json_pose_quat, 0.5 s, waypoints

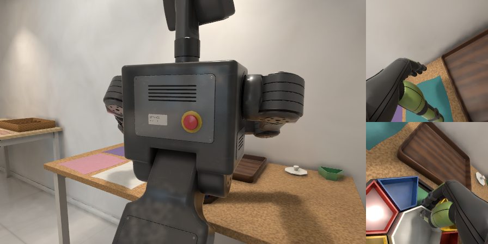R 309 84 52, -9 1 -100, 97 -23 -9, 0, tips 16 40 124, 25 53 126, 6 53 126, -10 43 56, -22 42 51. L 546 198 210, 0 0 -100, -100 0 0, 96, tips 15 12 123, 21 -106 124, 4 -106 125, -13 -107 122, -28 -104 102. Base. Camera -499 -218 386, 91 40 -14, 40 -91 1
{"right": {"position": [0.309, 0.084, 0.052], "rotation": [0.032, -0.783, -0.620, 0.029], "gripper": 0.000, "thumb": [0.016, 0.040, 0.124], "index": [0.025, 0.053, 0.126], "middle": [0.006, 0.053, 0.126], "ring": [-0.010, 0.043, 0.056], "little": [-0.022, 0.042, 0.051]}, "left": {"position": [0.546, 0.198, 0.210], "rotation": [0.001, 0.707, -0.707, -0.001], "gripper": 0.096, "thumb": [0.015, 0.012, 0.123], "index": [0.021, -0.106, 0.124], "middle": [0.004, -0.106, 0.125], "ring": [-0.013, -0.107, 0.122], "little": [-0.028, -0.104, 0.102]}, "base": [0.000, 0.000, 0.000]}

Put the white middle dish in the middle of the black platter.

{"right": {"position": [0.308, 0.085, 0.039], "rotation": [0.033, -0.783, -0.620, 0.029], "thumb": [0.021, 0.068, 0.110], "index": [0.020, 0.039, 0.120], "middle": [0.005, 0.042, 0.120], "ring": [-0.011, 0.042, 0.056], "little": [-0.021, 0.041, 0.052]}}
